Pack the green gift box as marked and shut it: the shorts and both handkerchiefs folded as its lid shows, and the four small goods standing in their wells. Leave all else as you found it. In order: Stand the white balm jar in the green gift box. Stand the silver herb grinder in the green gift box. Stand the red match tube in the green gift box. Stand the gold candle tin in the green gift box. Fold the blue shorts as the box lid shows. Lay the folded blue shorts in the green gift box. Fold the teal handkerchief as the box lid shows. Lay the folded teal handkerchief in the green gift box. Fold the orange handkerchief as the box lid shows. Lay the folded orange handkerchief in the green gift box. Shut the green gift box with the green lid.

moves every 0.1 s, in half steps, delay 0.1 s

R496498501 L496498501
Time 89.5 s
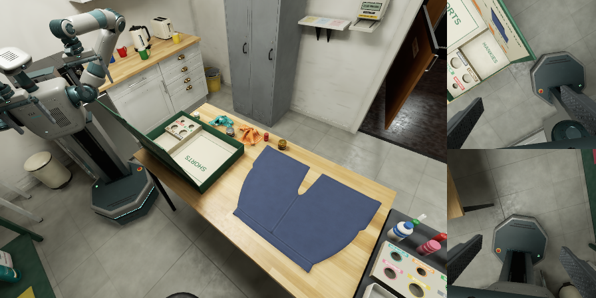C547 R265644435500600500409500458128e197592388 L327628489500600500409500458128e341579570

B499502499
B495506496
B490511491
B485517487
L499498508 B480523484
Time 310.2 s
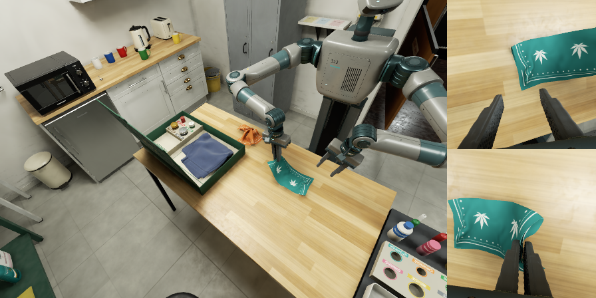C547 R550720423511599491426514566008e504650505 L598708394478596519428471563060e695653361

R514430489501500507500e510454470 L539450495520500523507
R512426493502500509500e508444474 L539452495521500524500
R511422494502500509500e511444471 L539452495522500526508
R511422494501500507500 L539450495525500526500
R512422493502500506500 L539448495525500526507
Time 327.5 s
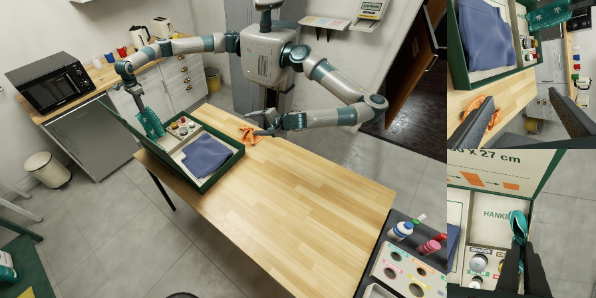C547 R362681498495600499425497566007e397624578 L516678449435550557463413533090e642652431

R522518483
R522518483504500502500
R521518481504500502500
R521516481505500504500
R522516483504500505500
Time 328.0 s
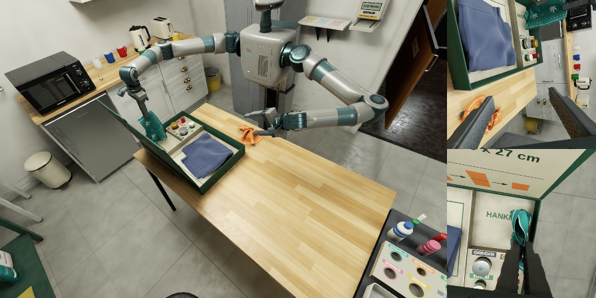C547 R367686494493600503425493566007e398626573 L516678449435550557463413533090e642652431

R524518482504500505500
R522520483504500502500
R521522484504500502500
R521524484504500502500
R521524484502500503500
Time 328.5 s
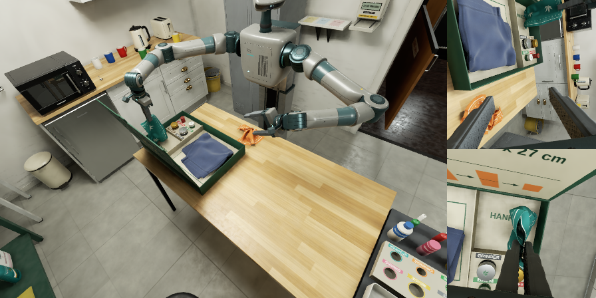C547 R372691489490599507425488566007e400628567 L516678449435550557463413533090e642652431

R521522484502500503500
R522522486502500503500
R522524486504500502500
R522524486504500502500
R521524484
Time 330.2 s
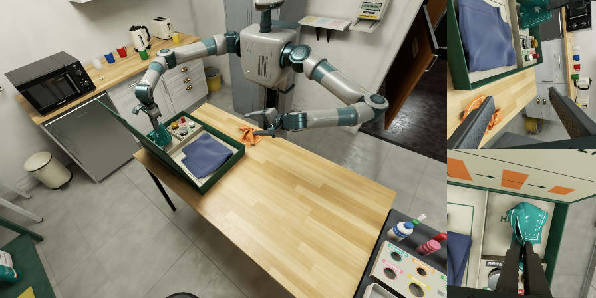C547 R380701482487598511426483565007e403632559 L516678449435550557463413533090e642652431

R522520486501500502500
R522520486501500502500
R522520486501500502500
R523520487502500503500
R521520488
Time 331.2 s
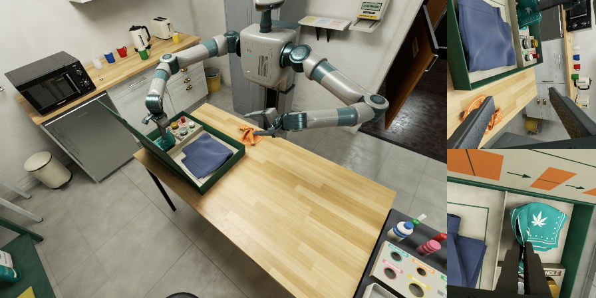C547 R390711474484598514427479565007e407637550 L516678449435550557463413533090e642652431

R519516488
R508514497496500495500
R495512506492500493500
R488510514490500490500
R486510518489500489500
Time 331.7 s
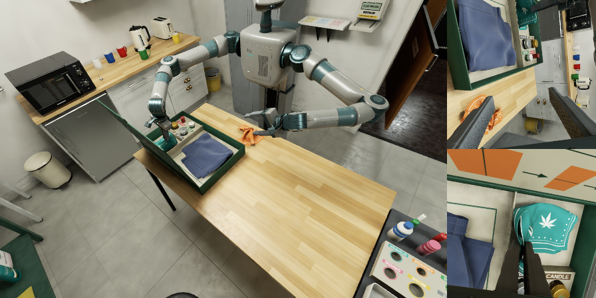C547 R392715472487598511426483565007e407640551 L516678449435550557463413533090e642652431

R487510515490500487500
R487508515490500487500
R487506515490500490500
R483506518490500490500
R482506519490500490500
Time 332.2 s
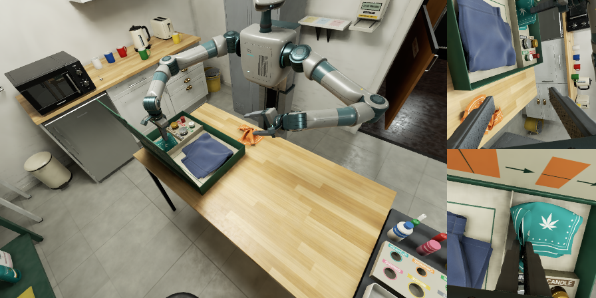C547 R389717475495600504425493566007e404642557 L516678449435550557463413533090e642652431

R480506520490500490500
R482506519491500489500
R482506519491500489500
R482504519490500490500
R482504519490500490500
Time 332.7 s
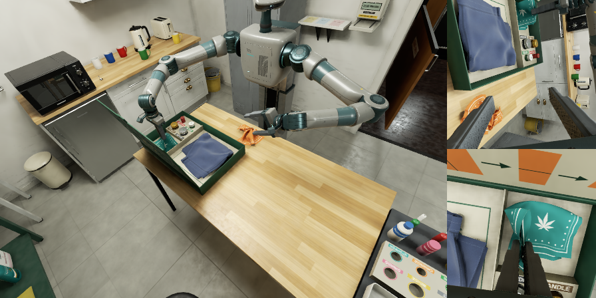C547 R385719479504600497425505566007e401645566 L516678449435550557463413533090e642652431

hold
hold
R500498503499500498500
hold
hold
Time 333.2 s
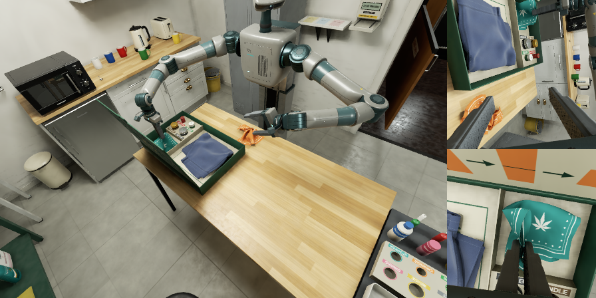C547 R383719481507599493425510566008e400646568 L516678449435550557463413533090e642652431

hold
R511494494505500506500
R520488487510500513500e512482460
R530484480514500515500e518474448
R530482480515500516500e521478446
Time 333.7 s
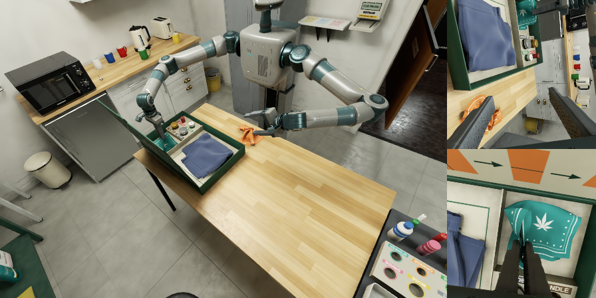C547 R385718479503600497425505566007e400645566 L515678450435550557462413533090e642652431

R531484481515500516500e523482442
R530482480513500517500
R529484482515500516500
R528480481515500516500
R527488482513500513500
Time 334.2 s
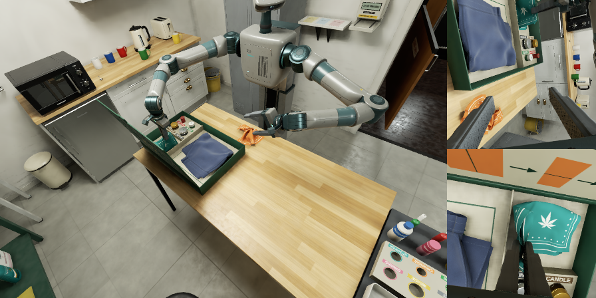C547 R391715474491599508425487565007e405640555 L516678449435550557463413533090e642652431

R523492484509500511500
R520498487507500509500
R519498488507500509500
R520498487507500509500
R520498487506500508500
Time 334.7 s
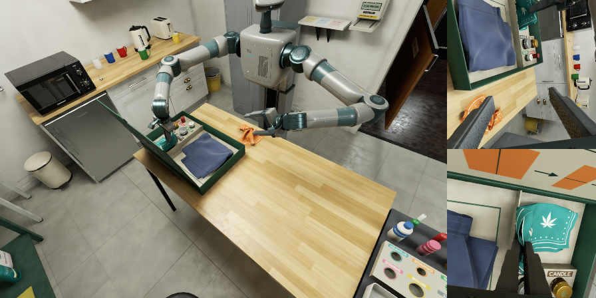C547 R396714470482597516427476564007e410638545 L516678449435550557463413533090e642652431

R522498486506500508500
R519498488506500508500
R514498492
hold
hold
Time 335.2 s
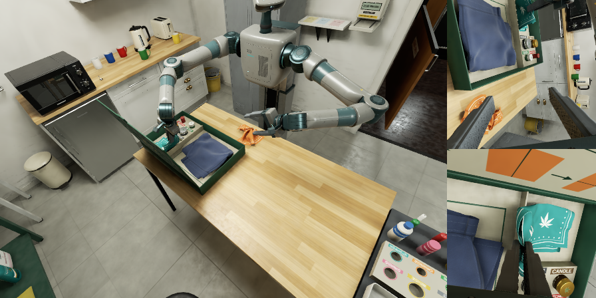C547 R400714467477595520429469563007e415637538 L516678449435550557463413533090e642652431

hold
hold
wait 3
R491502512496500495500
R482504519494500492500
R474506525491500489500
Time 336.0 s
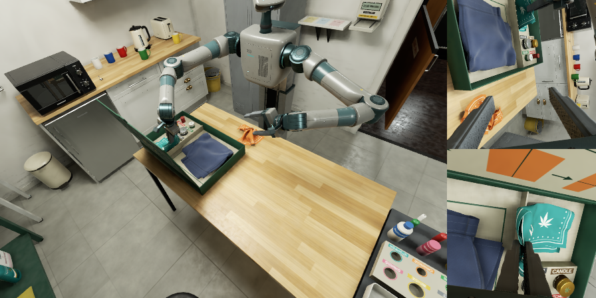C547 R400714467477595520428470563007e415638539 L516678449435550557463413533090e642652431

R474506525489500489500
R475504527489500489500
R476504524490500490500
R476506524493500491500
R477506523493500491500
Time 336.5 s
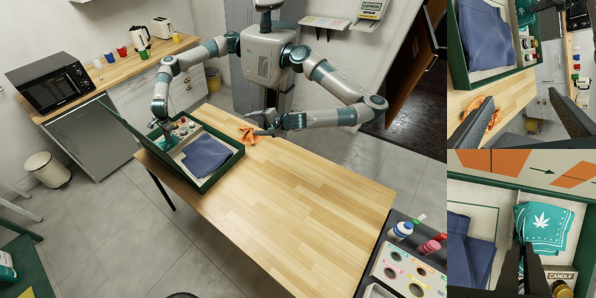C547 R394716472485598513426481565007e408639549 L516678449435550557463413533090e642652431

R476508524493500491500
R477508526494500492500
R478508524492500493500
R477506523492500493500
R477506523492500493500
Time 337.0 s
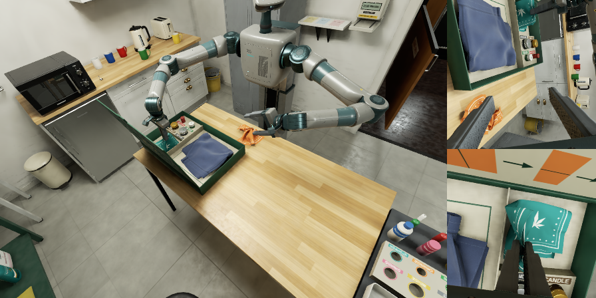C547 R389718477492599507425489566007e404641557 L516678449435550557463413533090e642652431

R477508523494500492500
R479510522495500494500
R479512522496500495500
R480512520
R480514520498500497500
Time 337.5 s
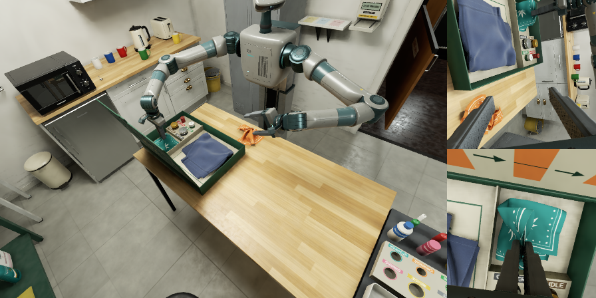C547 R384720481497600503425496566007e401643563 L516678449435550557463413533090e642652431

R480514520496500498500
R480514520496500498500
R480512520498500497500
R481512517498500497500
R481516517
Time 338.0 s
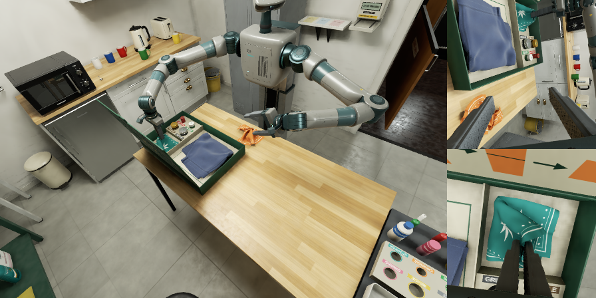C547 R379724485499600501425498566007e400645567 L516678449435550557463413533090e642652431

R482518516
R485520517
R485518517
R484520515
R484520515
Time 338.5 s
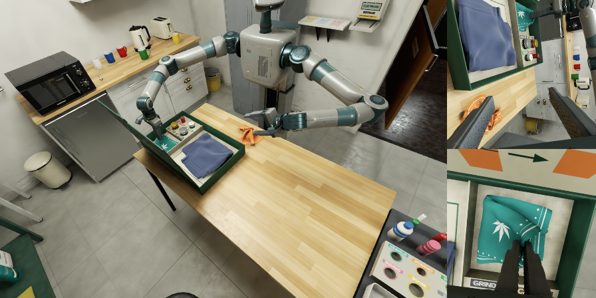C547 R375728488500600500425500566007e399648570 L516678449435550557463413533090e642652431

R484520515
R485518514
R490512510
hold
hold
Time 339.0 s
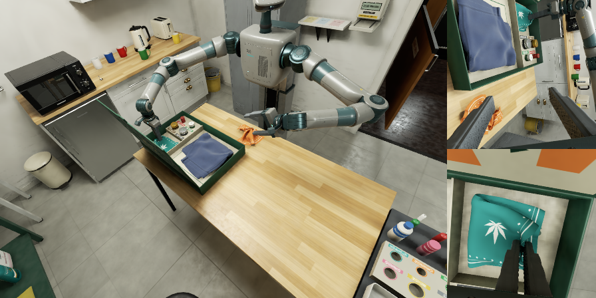C547 R372733491500600500425500566007e399650571 L516678449435550557463413533090e642652431

hold
R498490507507500499500
R497482512514500499500
R495476514520500500500
R494476515522500498500
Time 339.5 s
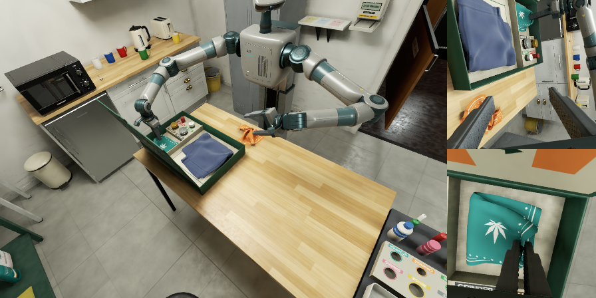C547 R371730492500600507425495566007e400648567 L516678449435550557463413533090e642652431

R490484520522498498500
R486494524522498498500
R482500526521498501500
R482500526521498501500
R489498519
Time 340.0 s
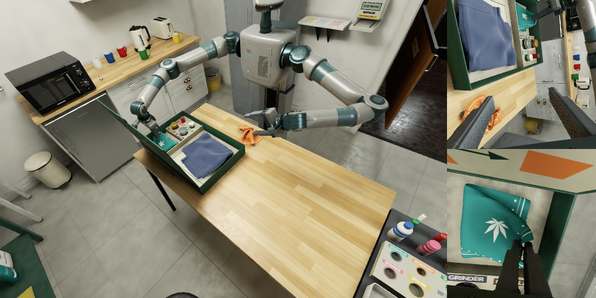C547 R367729497501597524424485563007e405648556 L516678449435550557463413533090e642652431

hold
hold
hold
hold
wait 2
R501508502490500503500
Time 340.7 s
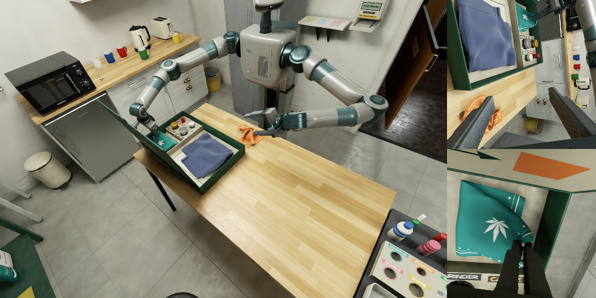C547 R367729498500596526424483562007e405648555 L516678449435550557463413533090e642652431

R503516500482502506500
R501522502475502510500
R502522499472502509500
R505520496472500509500
R505516494476500508500
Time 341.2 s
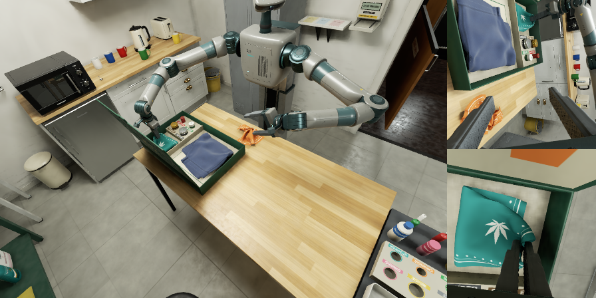C547 R367734497494599510425489565007e399649570 L516678450435550557463413533090e642652431

R507514492477500510500
R505512491479500509500
R507512492479500509500
R507512492479500509500
hold
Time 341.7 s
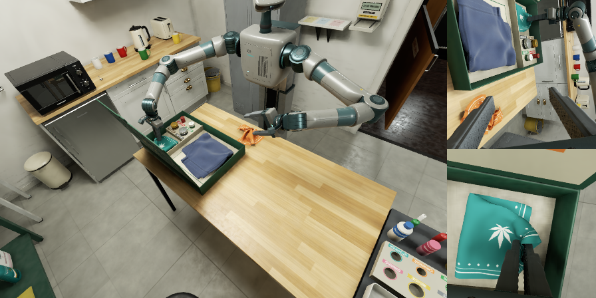C547 R368737495487599495426493567007e397651578 L516678449435550557463413533090e642652431

hold
hold
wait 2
R501498502
R501500502
R502504496502498493500
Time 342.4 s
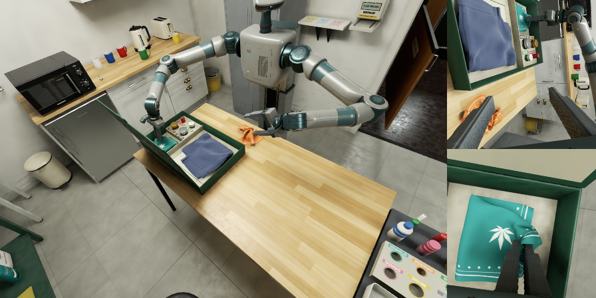C547 R368738494485598491426495567007e396652582 L516678449435550557463413533090e642652431

R504506492507498487500
R506508488509500483500
R509508488508500484500
R506506495504500489500
hold
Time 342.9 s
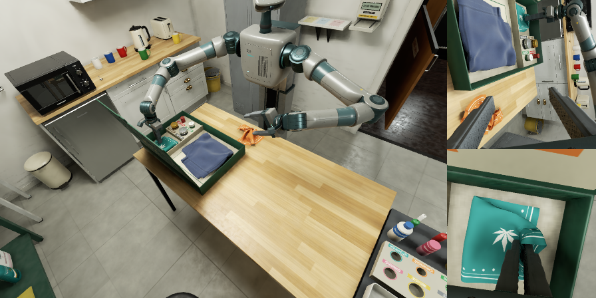C547 R369740492496600496425500566007e399653574 L516678449435550557463413533090e642652431

hold
hold
hold
R498498504500500500505
R496498505500500500511
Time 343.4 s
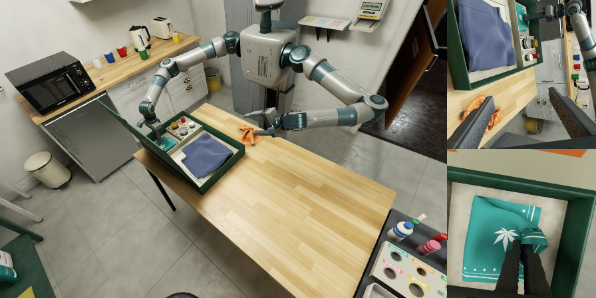C547 R369740492496600496425500566013e399653574 L516678449435550557463413533090e642652431

R495498509
R495498509500500500509
R495498509
R493496508
R495490506
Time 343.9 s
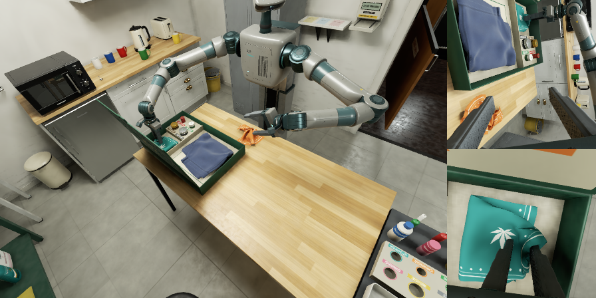C547 R368740493496600496425500566027e399653575 L516678449435550557463413533090e642652431

R498482504
R500476503
R501474502
R501474502
R502474503498500501508
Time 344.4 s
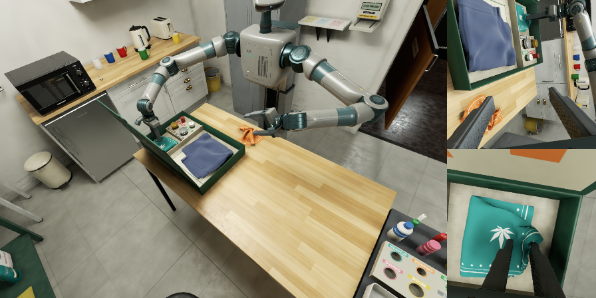C547 R368735494496600496425500566027e398651576 L516678449435550557463413533090e642652431

R508464504495500504500
R514454505492500506507
R516444505489500509500
R518442507487500510507
R518442507487500510500
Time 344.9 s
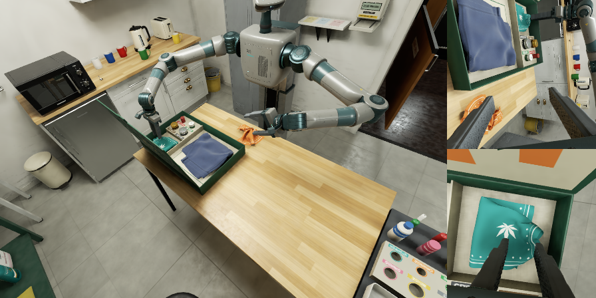C547 R370726494492599491425500566049e396647581 L516678449435550557463413533090e642652431

R516446505487500510500
R511462504e496482521
Re499488508
hold
hold
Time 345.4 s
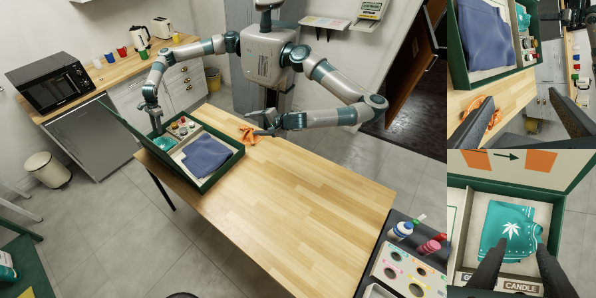C547 R372718495486598484425500566049e394642589 L516678449435550557463413533090e642652431

hold
R513512487504500499500
R526526472509500495500
R535540460515500493500
R535542457517500492497
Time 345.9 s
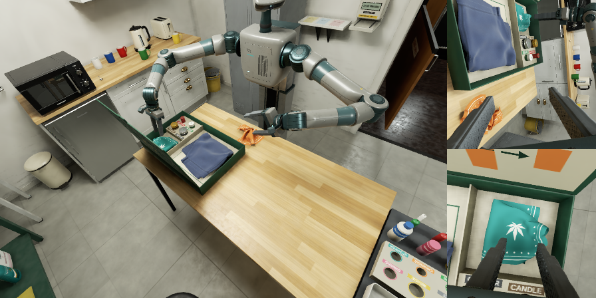C547 R375721492488599488425499566049e395643585 L516678450435550557463413533090e642652431

R537542459515500493500
R537540459515500493500
R535538460514500492500
R535538463514500492500
R524538476
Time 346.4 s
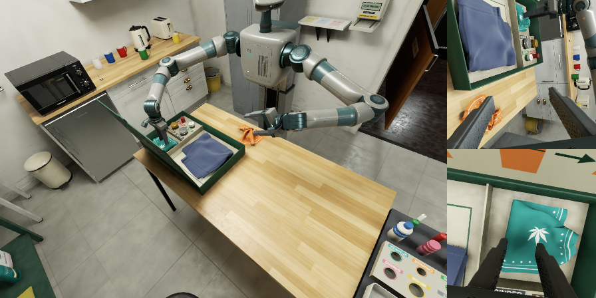C547 R383732481496600501425496566046e402649563 L516678449435550557463413533090e642652431

R513534490
R503530500
R500530503
R500530503
R500530503
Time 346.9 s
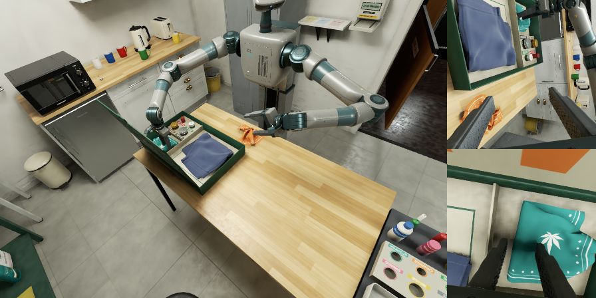C547 R385739479496600503425495566046e404652559 L516678450435550557463413533090e642652431

R500524503
R500518503
R500512503
R500510503
R501506502
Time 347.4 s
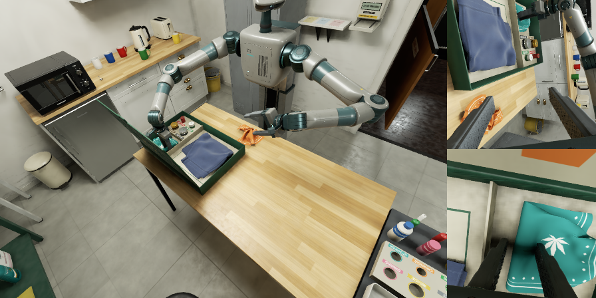C547 R385744479496600503425495566046e405655558 L516678449435550557463413533090e642652431

hold
hold
R498504504501500502491
R495502506501500502483
R491502512
